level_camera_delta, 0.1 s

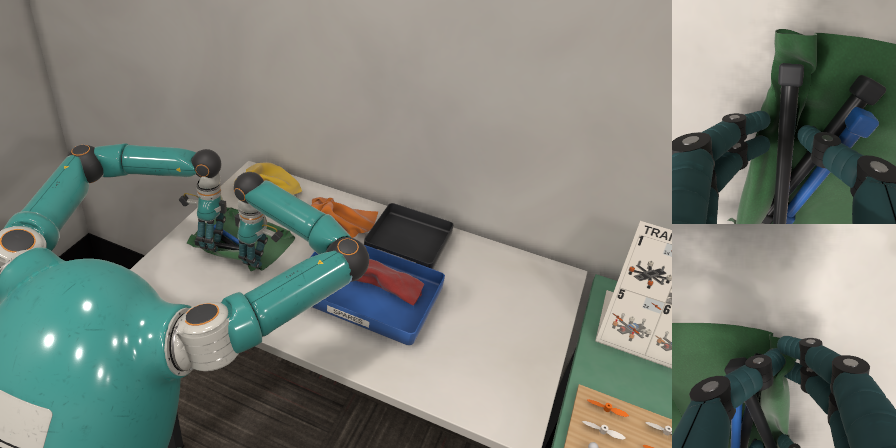R -151 1116 1199, 2 100 4, -44 5 -90, 0, tips 0 -7 146, 12 3 147, -12 4 148. L -268 1137 1286, 2 100 -8, 29 8 95, 23, tips 0 20 146, 12 -20 147, -12 -19 147. Base. Camera 1163, 3 64 77, 100 -5 0

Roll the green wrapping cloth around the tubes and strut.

R500500500t500527483i500479489m500476487 L500500500500500500493t500495500i500506500m500505500 B500500500
